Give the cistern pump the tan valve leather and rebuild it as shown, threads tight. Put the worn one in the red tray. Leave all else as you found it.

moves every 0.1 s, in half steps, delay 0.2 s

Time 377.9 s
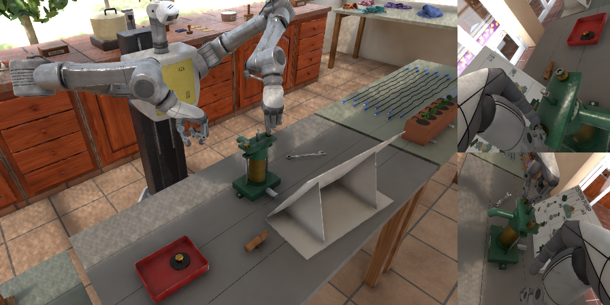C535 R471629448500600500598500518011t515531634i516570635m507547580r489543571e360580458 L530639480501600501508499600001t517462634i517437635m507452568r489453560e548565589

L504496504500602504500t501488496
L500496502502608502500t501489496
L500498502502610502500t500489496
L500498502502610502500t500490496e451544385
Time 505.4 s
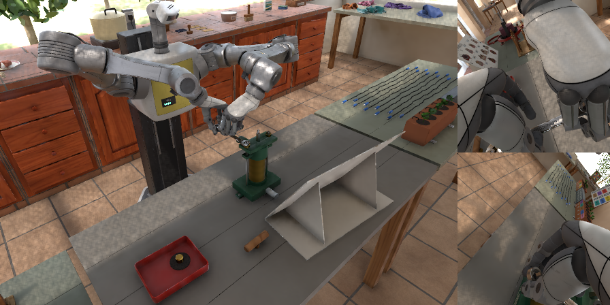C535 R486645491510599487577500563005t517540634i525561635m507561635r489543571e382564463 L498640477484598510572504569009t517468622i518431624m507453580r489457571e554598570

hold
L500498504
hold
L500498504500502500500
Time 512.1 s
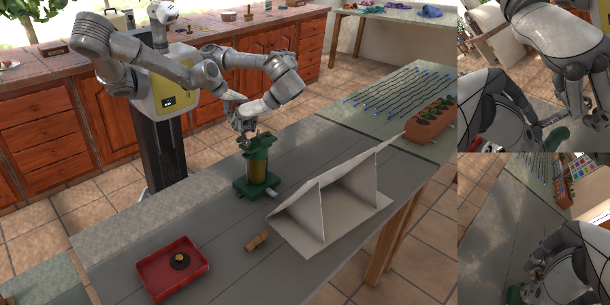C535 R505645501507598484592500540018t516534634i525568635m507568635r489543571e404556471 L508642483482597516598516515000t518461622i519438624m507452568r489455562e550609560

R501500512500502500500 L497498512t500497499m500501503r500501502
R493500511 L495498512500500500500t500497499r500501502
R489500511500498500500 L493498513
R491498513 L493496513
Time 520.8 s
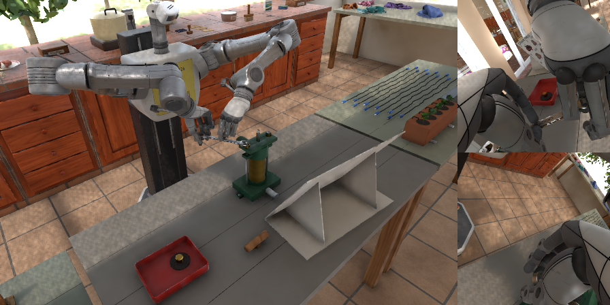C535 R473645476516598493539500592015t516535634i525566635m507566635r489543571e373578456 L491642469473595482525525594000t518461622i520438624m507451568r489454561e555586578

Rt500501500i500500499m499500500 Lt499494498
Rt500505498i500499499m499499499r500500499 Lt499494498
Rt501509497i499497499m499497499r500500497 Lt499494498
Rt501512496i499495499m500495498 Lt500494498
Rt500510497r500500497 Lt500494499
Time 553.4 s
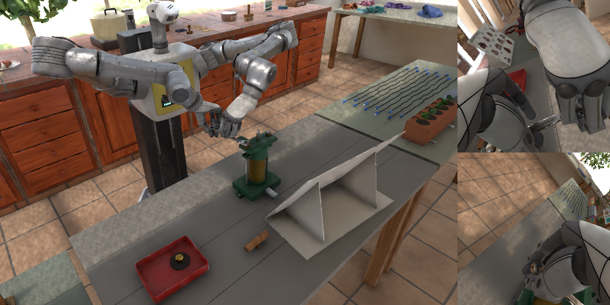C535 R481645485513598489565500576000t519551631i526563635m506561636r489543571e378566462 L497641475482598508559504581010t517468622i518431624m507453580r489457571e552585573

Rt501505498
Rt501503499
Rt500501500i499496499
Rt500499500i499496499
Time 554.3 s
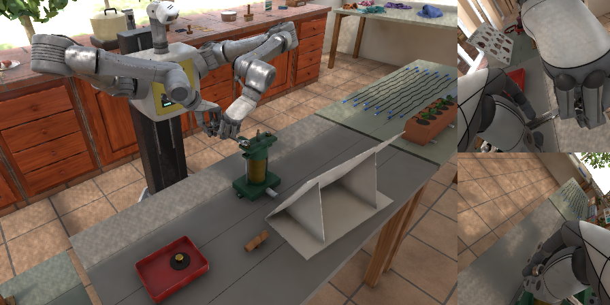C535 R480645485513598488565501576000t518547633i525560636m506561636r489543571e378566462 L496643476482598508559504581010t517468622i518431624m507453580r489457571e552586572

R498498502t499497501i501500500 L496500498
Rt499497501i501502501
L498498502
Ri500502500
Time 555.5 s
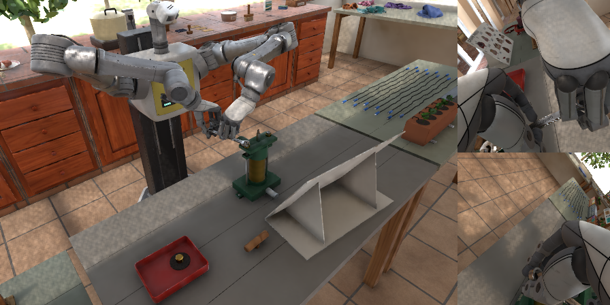C535 R480645485513598488565501576006t517540635i526561635m506561636r489543571e377566462 L495643475482598508559504581002t517463622i519436624m507453580r489457571e551586572

Lt500497498i500504497m500500499r500500499
Lt500496498i501505497m500500496r500500497
Lt500495498i501506497
Ri499499500 Lt500495499m500500497r500500497
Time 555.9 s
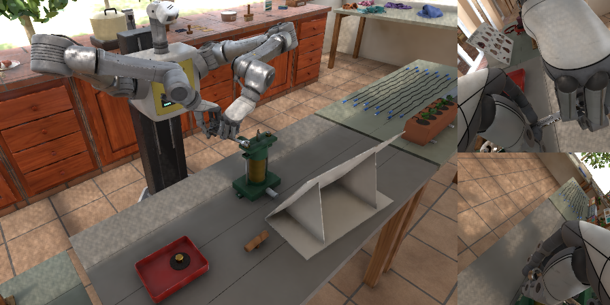C535 R480645485513598488565501576006t517539635i526562635m506561636r489543571e377566462 L495643475482598508559504581000t518461622i519438623m507453580r489457571e551586572

Lt500495499m500500497r500500497
Rt500501499i499498500 Lt500495499m500500497
Ri500498500 Lt500495498i501505498m500500497r500499498
hold
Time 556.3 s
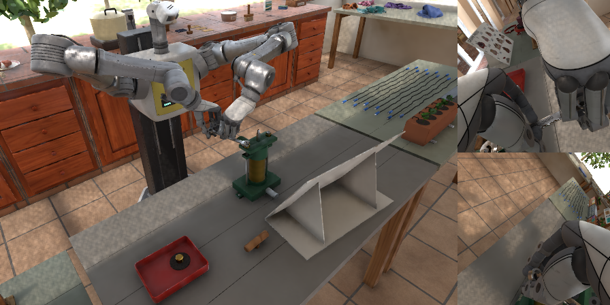C535 R480645485513598488565501576006t517539635i525562636m506561636r489543571e377566462 L495643475482598508559504581000t518461622i519438623m507453575r489457566e551586572

hold
Rt500502500i500498499 Lt500495498m500500499r500499499
hold
hold
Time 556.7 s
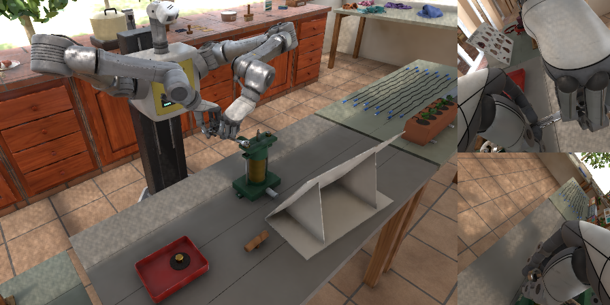C535 R480645485513598488565501576006t517539634i526562636m506561636r489543571e377566462 L495643475482598508559504581000t518461622i519438623m507453573r489456565e551586572

L500498504498500500500
Rt500498500i499502499m500504499 L500498504488500507500e511508513
Rt499494500i500506499m500507500 L502496506481500513500
Rt499493500i500507500 L503494508485500511500
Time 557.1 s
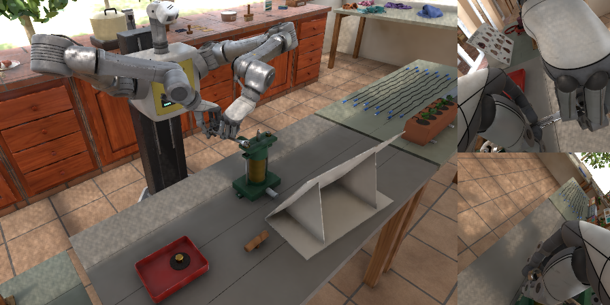C535 R480645485513598488565501576006t517540634i526561636m506561636r489543571e377566462 L495643475482598507559505581000t518461622i519438623m507453572r489455564e551586572

R498498504t499496500 L500494504
R494498502500498500500i500502501 L494494502498498502500t500494498i501506497m500499499r500500498
R490498501 L490494503t500496499i501505498m500499498r500499498
R492498507500502500500 L490496507500502500500t499497500i500503499m500500499
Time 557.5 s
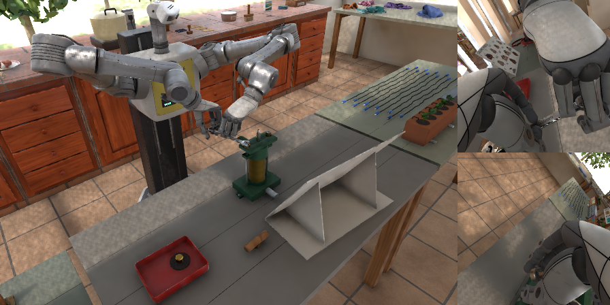C535 R480645486513598488565501576019t516533634i526568635m506568636r489543571e377566462 L495642475476597499558516580000t518461622i519438624m507453572r489455564e555588576

R495498512500504500500i500499500 L493496509500504500500t499497499m500500501r500500501
R493498509 L492498507500502500500t500497499r500501502
R490498503500498500500 L490498505500498500500t500497498m500500502
R488498503 L486498505t500496499i501504498m500500501
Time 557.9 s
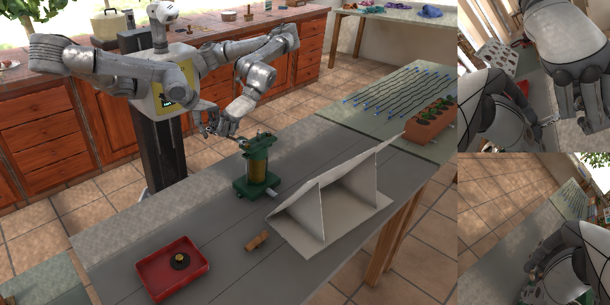C535 R478645486513598488566501575019t516533634i526568636m506568636r489543571e376566462 L494641476475597499559516579000t518461622i519438624m507452571r489454563e555588576

R488500505 L488496507t500496498i501505497m500500499r500500499
R492500507 Lt500495498i501506497m500500498r500499498
Lt500494498m500500497
Lt500494498i501507497r500499498
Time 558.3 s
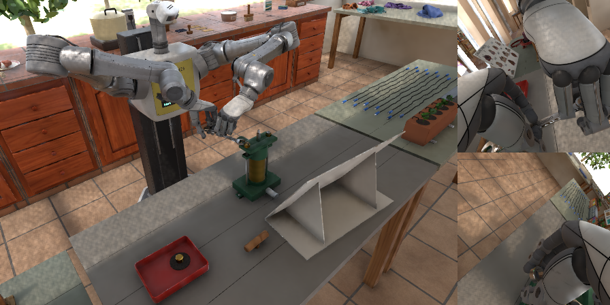C535 R476645487513598488565500576019t516533634i526567636m506568636r489543571e374566462 L492641476475597499558516580000t518461622i519438624m507452572r489455564e554587576

R500498502 Lt500494498m500499498r500499498
R498498504 L496498502t500494498
R493498511 L490498505t500494498
R487498517 L485498507t499494498m500500499
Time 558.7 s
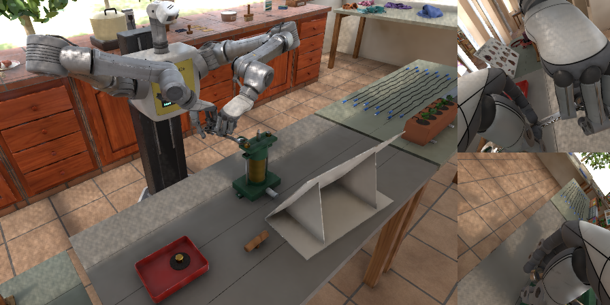C535 R476645487513598488565500576019t516533634i526567636m506568636r489543571e374566462 L492641476475597499558516580000t518460622i519438624m507452569r489454561e554587576

R485498517 L483496509t499494498
R487498513 L487496509498502500500t499494498
R495498516500502500500 L495496516t499494497
R504498526e517484509 L504498524500502500500t499494497
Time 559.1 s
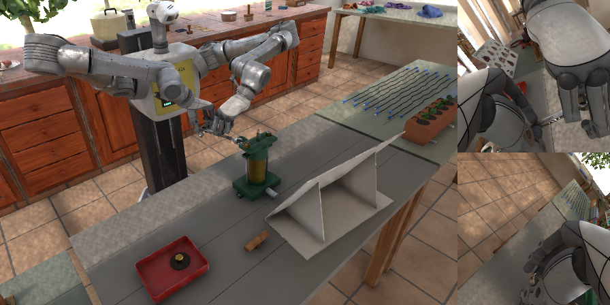C535 R474645489513598488565501576019t516533634i526567636m506568636r489543571e372566463 L489641477475597499558516580000t518460622i519438624m507451568r489453561e554586576

R515498535500502500500 L515498533500502500500t499494498
R523498538500504500500 L523498536500504500500t499494498
R529498540 L529498538t499494498e519510533
R535500541500504500500 L535498537500504500500t499494498e519510537
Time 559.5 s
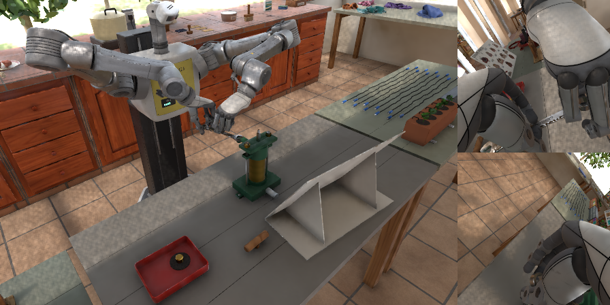C535 R476645494513599488566500575019t516533634i526567636m506568636r489543571e374563465 L491641482475597499559516579000t518460622i519438624m507451568r489453561e555586580

R541498539 L539498537500504500500t499494498
R543498539500504500500 L541498537502504500500t499494498
R547498533 L544498531502504500500t499494498
R546500529500502498500e564478523 L546498527t499494498i502508496
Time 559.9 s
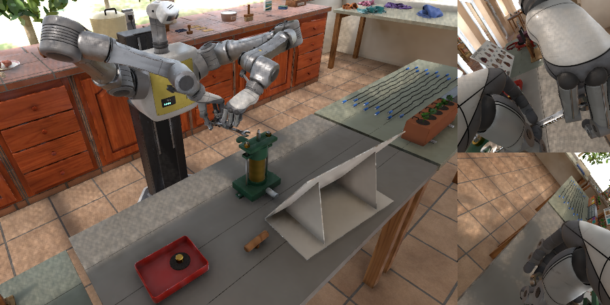C535 R483645502512599488568501573018t516533634i526567636m506568636r489543571e384557468 L498641489475597499561516577000t518460622i519438624m507451568r489453561e559588588

R546500523500502498500e558484522 L544500521500502500500t499494498
R539498517 L539498515500502500500t499494498
R525498510500502498500 L523498508t499494498
Lt499494498
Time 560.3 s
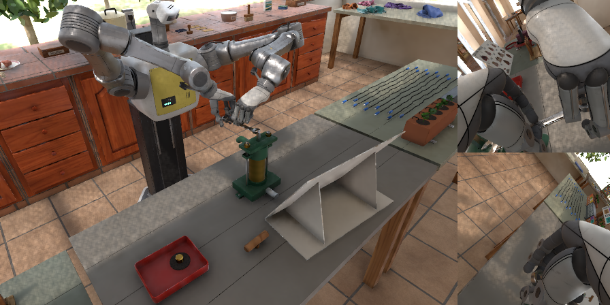C535 R493645507511599488569501572018t516533634i526567636m506568636r489543571e397552473 L508641494475597500563516576000t518460622i519438624m507451568r489453561e563591595

Lt499494498
Lt499494498
Lt499494498
Lt499494498
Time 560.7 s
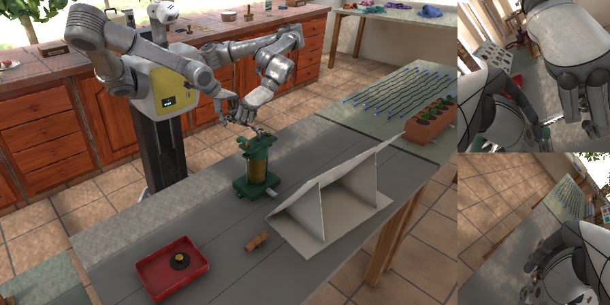C535 R496645508512599488570500572018t516533634i526567636m506568636r489543571e400551474 L510641495475597500563516576000t518460622i520438624m507451568r489453561e564593596

R498500500 L500498500t499494498
Lt499494498
Lt499494498
L496498500t499494498
Lt499494499
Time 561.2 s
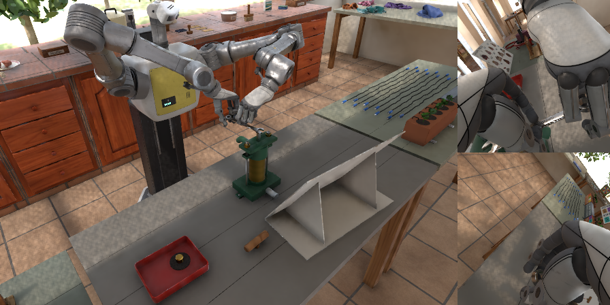C535 R496645507512599488570500572018t516533634i526567636m506568636r489543571e400551474 L510641494475597500563516576000t518460622i520438624m507451568r489453561e564593596

R498498500 Lt499494499
R503498508500506500500 L500498506498504500500t499494498
R510500521500516500500 L507498513496508504500t499494498
R519498535500522500500 L512498521498514504500t499494497e506518506
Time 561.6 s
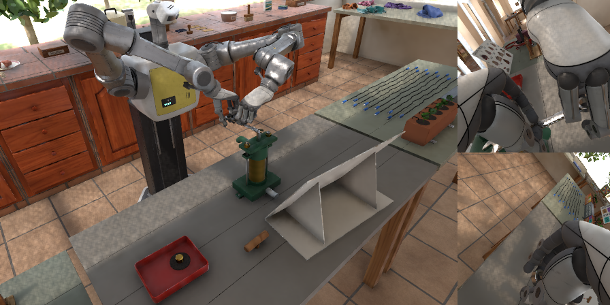C535 R496645507512599488570500571018t516533634i526567636m506568636r489543571e400551474 L510641494475597500563516576000t518461623i520438624m507451568r489453561e563593596

R525498538498524500500 L516498523500522502500t499494498
R529498532498522500500 L515498519500526500500t499494498
R528498526500516498500 L515500515500526502500t499494498
R521498518500510498500 L511498509500520500500t499494498
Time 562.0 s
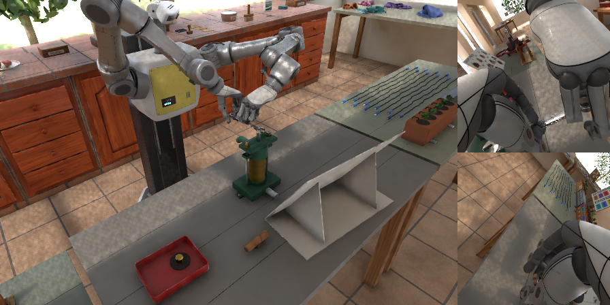C535 R500645513510599486580501560018t516533634i526567636m506568636r489543571e409538492 L512641498473596502572518567000t518461623i520438624m507451568r489453561e565596597

L502498504502512500500t499494498
R500498502 Lt499494498
Lt499494498
Lt499494498
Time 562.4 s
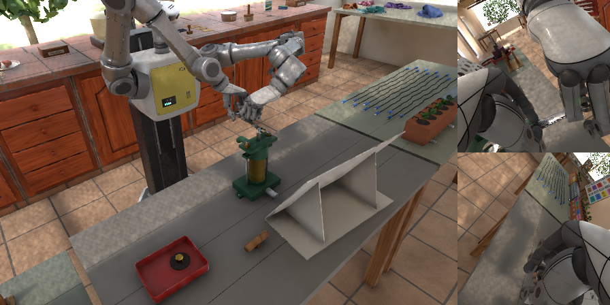C535 R504645516509599486584500555018t516533634i526567636m506568636r489543571e417532507 L515641500473596506579519558000t518461623i520438624m507451568r489453561e565599595

Lt499494498
L498496500t499494498
R504500498 L502492498502496496500t499494498
R510500495 L506488496504494494500t499494498
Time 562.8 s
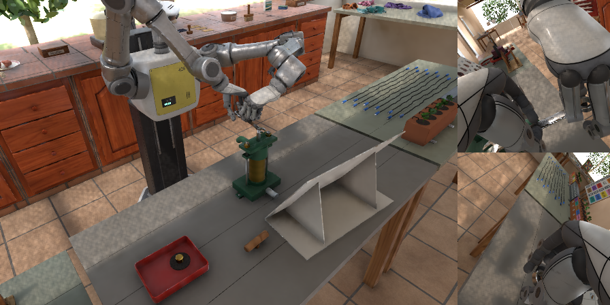C535 R504645516509598485583500555018t516533634i526567636m506568636r489543571e418532507 L515641500473596506579519558000t518461623i520438624m507451568r489453561e565600594

L504490498502496494500t499494497
Lt499494497
Lt499494498
Lt499494498
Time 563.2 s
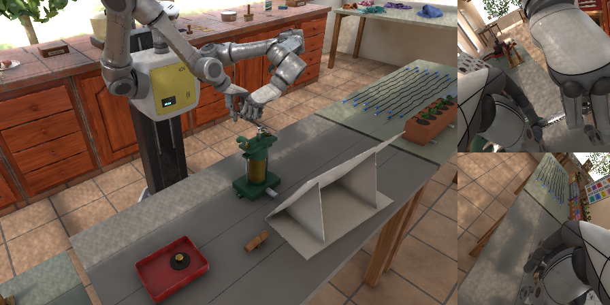C535 R506645516509598485583500555018t516533634i526567636m506568636r489543571e419533506 L516640499476597506578515560000t518461622i520438624m507451568r489453561e565598594

L498498500t499494498
R498498500 Lt499494498
L498502498500504502500t499494498
R498498500 L500506496498508504500t499494498
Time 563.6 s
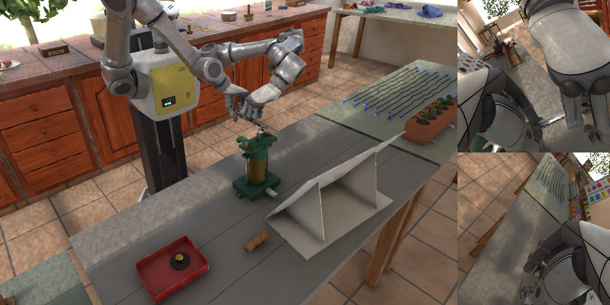C535 R506645516509598485583500555018t516533634i526567636m506568636r489543571e419533506 L516640499476597506578515560000t518461622i520438624m507451568r489453561e565597594

R498500498500502498500 L500506496498510504500t499494498
Lt499494498
R496498502500500500500 Lt499494498
Lt499494498
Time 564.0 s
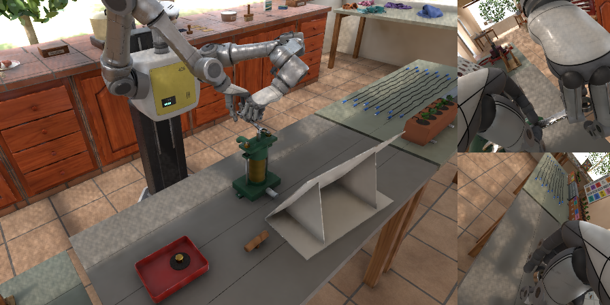C535 R506645515510598485584500554018t516533634i526567636m506568636r489543571e419533507 L517641499474596507581518556000t518461622i520438624m507451568r489453561e565600593

Lt499494498
Lt499494498
Lt499494498
Lt500494498
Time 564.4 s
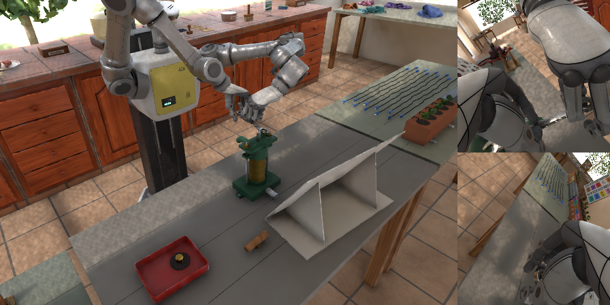C535 R506645515510598485584500555018t516533634i526567636m506568636r489543571e419533507 L516641499474596507581518556000t518461622i520438624m507451568r489453561e565600592

R498498500 L498494500500496498500t500494498
R500498498 L498492498502492498500t500494498
R504498496 L500492496t500494498
R506500494 L504496494t500494498
R504500494 L504500496t500494498
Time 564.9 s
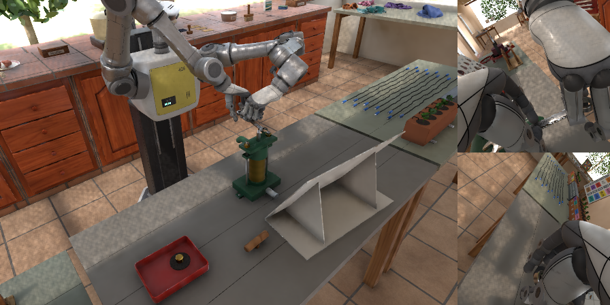C535 R507645515510598485584500555018t516533634i526567636m506568636r489543571e419533506 L517640498475597507579517559000t518461622i520438624m507451568r489453561e565599593

L502502498t500494498
R500498500 L498502498500496498500t500494498e498494496
R500498500 L496500496t500494498
R500498498 L500500498498502500500t500494498
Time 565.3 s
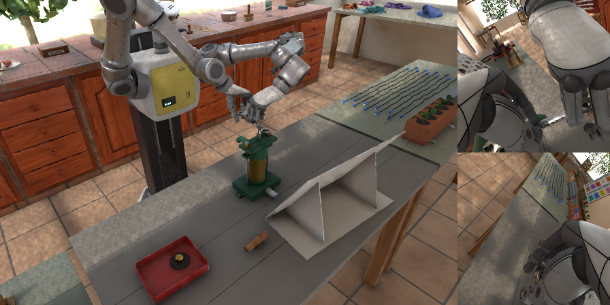C535 R508645514509598485584500555018t516533634i526567636m506568636r489543571e419535504 L518641497475597507579517559000t518461622i520438624m507451568r489453561e564600592

L504500502498508500500t500494498
R500500498 L504502500500504500500t500494498
L500500498502498500500t500494498
Lt500494498
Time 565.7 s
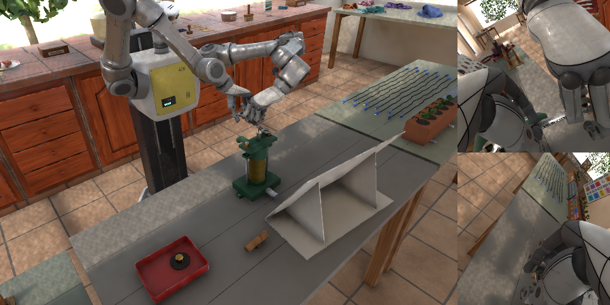C535 R508645514510598485584500555018t516533634i526567636m506568636r489543571e419535503 L518641497475597506580517557000t518461622i520438624m507451568r489453561e564599592

R496498500 Lt500494498
Lt500494498
Lt500494498
Lt500494498
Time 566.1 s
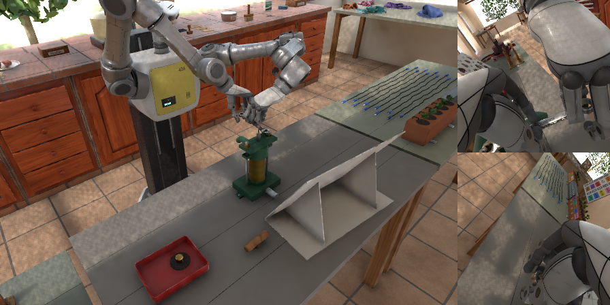C535 R508645513510598485584500555018t516533634i526567636m506568636r489543571e419535503 L519642497475597507579516559000t518461622i520438624m507451568r489453561e564599592

Rt501503500i500497500m500497500 Lt500494498
Rt501505500i500494500m500494500 Lt500494498
Rt501505500 Lt500494498
Ri500498499m500498499 Lt500494498
